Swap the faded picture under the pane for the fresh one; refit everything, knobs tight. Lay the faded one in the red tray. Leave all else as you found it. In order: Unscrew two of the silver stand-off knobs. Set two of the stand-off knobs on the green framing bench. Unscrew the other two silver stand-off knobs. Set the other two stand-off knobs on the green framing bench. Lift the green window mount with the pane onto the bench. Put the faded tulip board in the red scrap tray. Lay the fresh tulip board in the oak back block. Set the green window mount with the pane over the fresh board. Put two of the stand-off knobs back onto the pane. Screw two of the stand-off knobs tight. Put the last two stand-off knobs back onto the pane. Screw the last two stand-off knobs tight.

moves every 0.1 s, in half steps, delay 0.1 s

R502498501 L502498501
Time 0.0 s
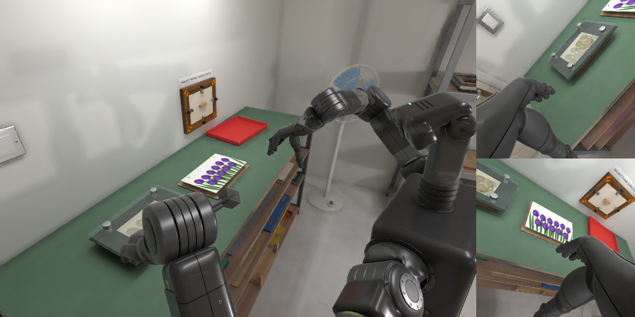C530 R541604429500600500429500570096t515488623i521606624m504606625r487607622l472604602e617570465 L469605327500600500571500430096t515512623i521394624m504394625r487393622l472396602e513612262

R502498499
R501500496496500501500
R501504489490502503500
R501508483485504505500e502500501
R499510475476508505500e504498501
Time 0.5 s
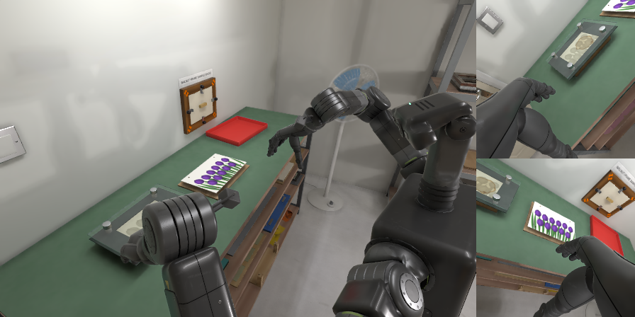C530 R540604428499600496429502570096t515488623i521606624m504606625r487607622l472604602e617571465 L469605327500600500571500430096t515512623i521394624m504394625r487393622l472396602e513612262

R498510467470510505500e505500503
R498510461462512505500e504506505
R500510452456516507500e504508507
R500508446449520505500e509504508
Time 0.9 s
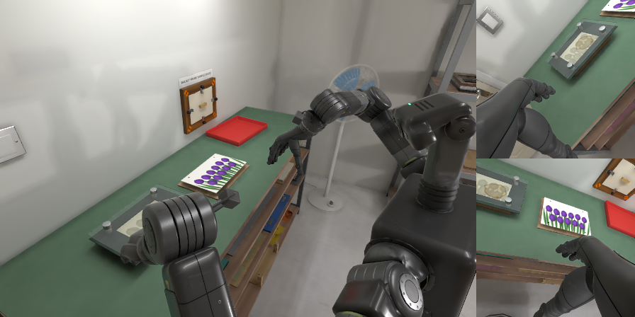C530 R539607420494597475434515573096t515488623i521606624m504606625r487607622l472604602e618571465 L469605327500600500571500430096t515512623i521394624m504394625r487393622l472396602e513612263

R502504439440524504500e509506508
R501498435435528501500e509506508
R502494430428532497500e509510510
R502484430422538492500e509510510
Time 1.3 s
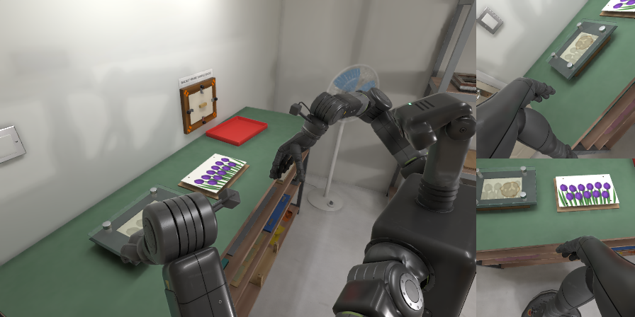C530 R539607406485579440446544572096t515488623i521606624m504606625r487607622l472604602e619572467 L470605327500600500571500430096t515512623i521394624m504394625r487393622l472396602e513612262

R502476432414544486500e512510511
R501464435410548479500e512510511
R501456441406552472500e512512511
R497448451402554465500e516510512
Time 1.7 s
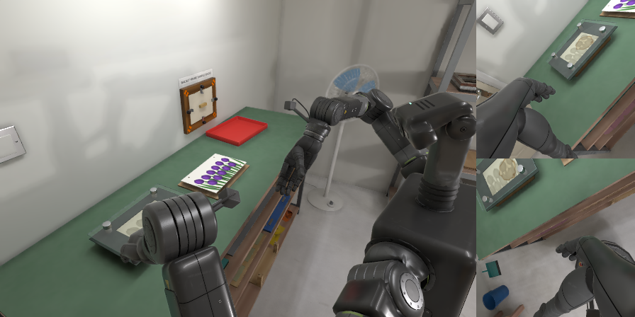C530 R538600391468537413472585546096t515488623i521606624m504606625r487607622l472604602e622574469 L469605327500600500571500430096t515512623i521394624m504394625r487393622l472396602e513612262

R491442465397556458500e514514512
R487436479393558451500e516512512
R483438493391558444500e514516512
R480440508389556438500e516514512
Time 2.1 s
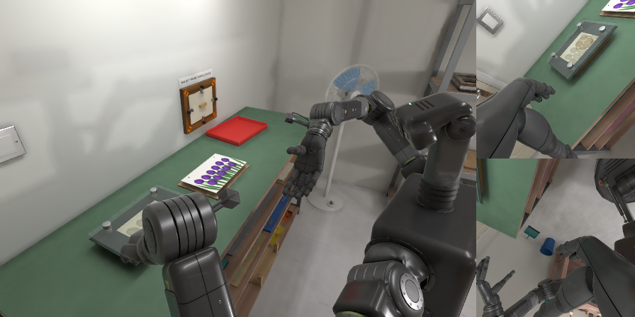C530 R535589385441495419504599491096t515488623i521606624m504606625r487607622l472604602e625576471 L469605327500600500571500430096t515512623i521394624m504394625r487393622l472396602e513612262

R474442525386554435500e516514512
R461430550385550445500e515520514
R449420580385552460500e515522514
R442426610388556469500
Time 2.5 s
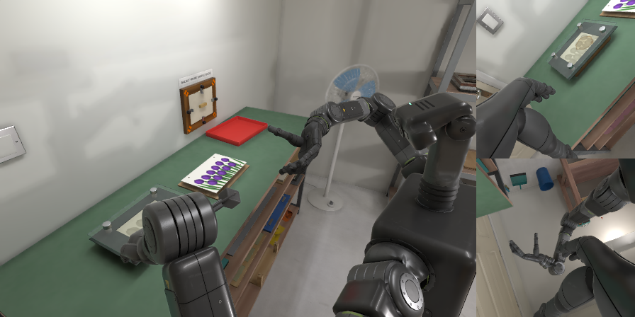C530 R526574393408478467520547414096t515488623i521606624m504606625r487607622l472604602e628578474 L470605327500600500571500430096t515512623i521394624m504394625r487393622l472396602e513612262

R444446632392560468500
R451472647393560466500
R462498656395560465500e519522513
R475526658399562464500e512528513
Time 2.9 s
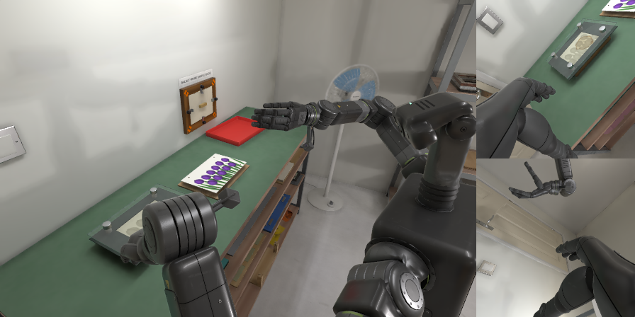C530 R515565421402496519483474405096t515488623i521606624m504606625r487607622l472604602e632582476 L469605327500600500571500430096t515512623i521394624m504394625r487393622l472396602e514612262

R490552652405560462500e512526511
R506570642409560463500
R520586626416558463500
R533594609421558461500
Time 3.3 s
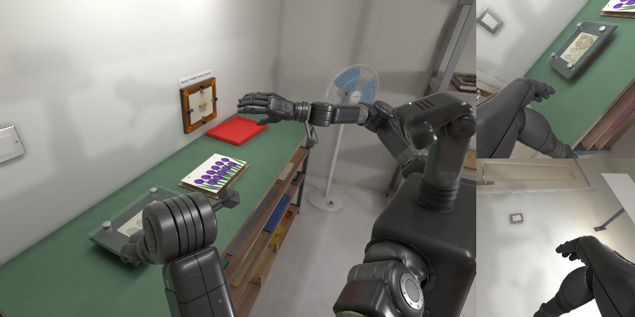C530 R514578451421542544440436453096t515488623i521606624m504606625r487607622l472604602e635587478 L469605327500600500571500430096t515512623i521394624m504394625r487393622l472396602e514612262

R545598591428554461500
R554598573434552462500
R561594557440548462500
R564586539447544464500e506514505
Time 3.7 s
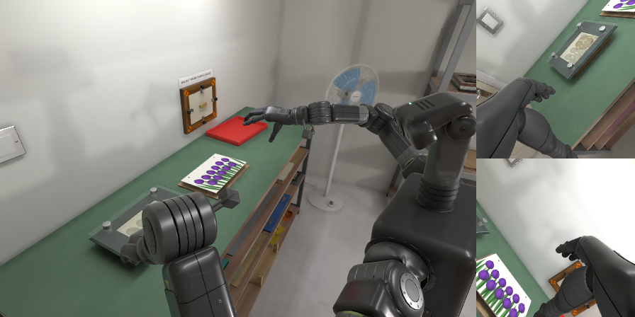C530 R524600468452580537417446511096t515488623i521606624m504606625r487607622l472604602e638589480 L469605327500600500571500430096t515512623i521394624m504394625r487393622l472396602e514612262

R567578528454540466500
R563570516461534468500
R559558509466530471500
R556548504471526473500
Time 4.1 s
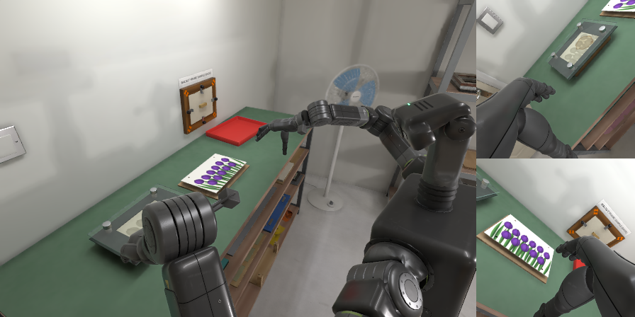C530 R537616472480596518415474546096t515488623i521606624m504606625r487607622l472604602e640592481 L469605327500600500571500430096t515512623i521394624m504394625r487393622l472396602e513612263

R551536501476522476500
R542528500481518479500
R531520499485514486500
R523512499491510490500
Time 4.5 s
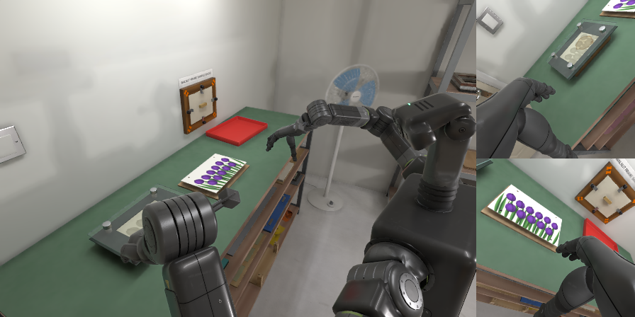C530 R546623472496600505420494559096t515488623i521606624m504606625r487607622l472604602e642593481 L469605327500600500571500430096t515512623i521394624m504394625r487393622l472396602e513612263

R513504500494506495500
R506498500
hold
hold
hold
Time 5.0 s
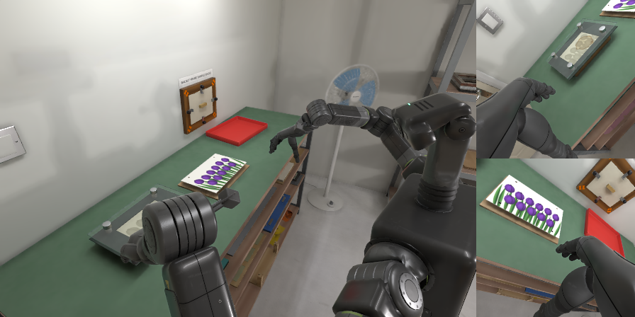C530 R549625472500600500423500564096t515488623i521606624m504606625r487607622l472604602e642593481 L469605327500600500571500430096t515512623i521394624m504394625r487393622l472396602e513612263

hold
hold
R504498501
R504496501
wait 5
L502498499
L501502498502500499500
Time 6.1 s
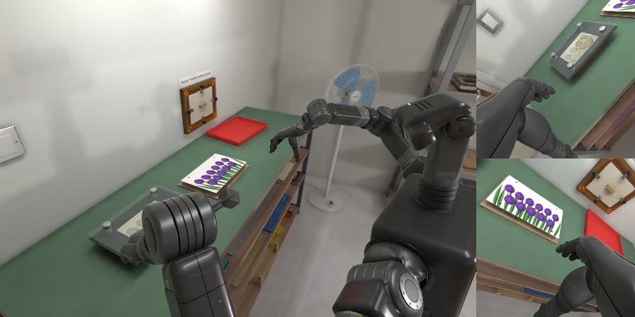C530 R549625472500600500423500564096t515488623i521606624m504606625r487607622l472604602e642593481 L469605327500600500571500430096t515512623i521394624m504394625r487393622l472396602e513612263

L499504498503500497500
L498508499503500497500
L498508499503500497500
L498512499505500496500
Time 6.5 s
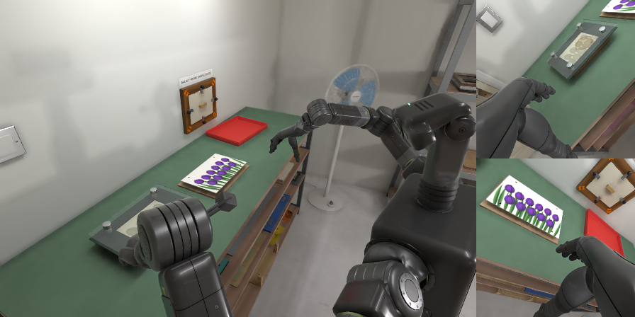C530 R549625472500600500423500564096t515488623i521606624m504606625r487607622l472604602e642593481 L469607326502600502571500430096t515512623i521394624m504394625r487393622l472396602e514613262

L496514499506500494500
L494518500506500494500
L494520502508500493500
L493522504508502493500
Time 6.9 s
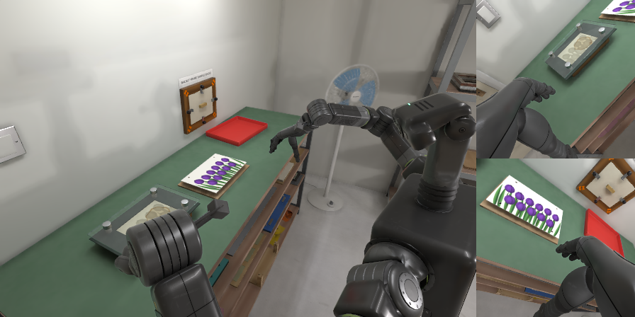C530 R549625472500600500423500564096t515488623i521606624m504606625r487607622l472604602e642593481 L467610326506600506571500430096t515512623i521394624m504394625r487393622l472396602e515614261

L494524506510502493500
L493526511512502492500
L492528515512504490500
L491532519514506490500
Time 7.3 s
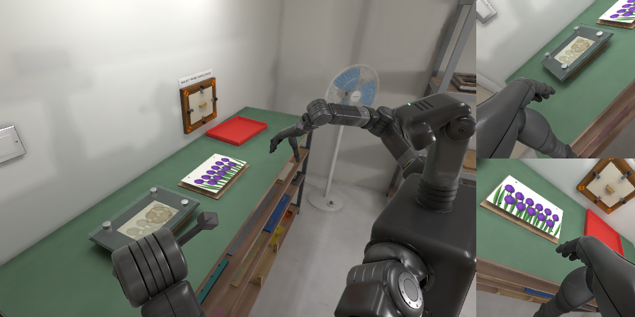C530 R549625472500600500423500564096t515488623i521606624m504606625r487607622l472604602e642593481 L466616328512598513570501429096t515512623i521394624m504394625r487393622l472396602e517617259

L493534525514506490500
L495534531515506489500
Re500500500 L495534539514508490500e463588551
L495532545514510491500e456600562
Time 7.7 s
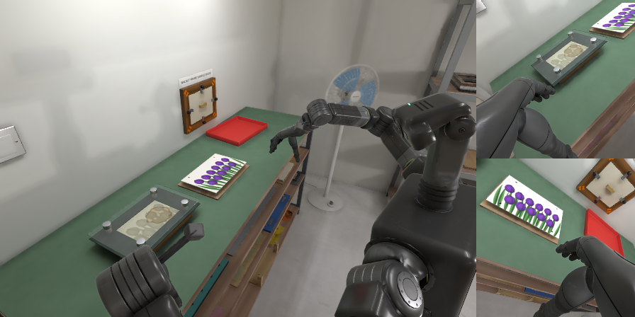C530 R549625472500600500423500564096t515488623i521606624m504606625r487607622l472604602e642593481 L464623334520596521567502426096t515512623i521394624m504394625r487393622l472396602e518618259

L497534564518514490500e451602572
Re498506501 L500542594521520487500e446590577
L501544619521526487500e444576582
L507540632521528487500e445558581
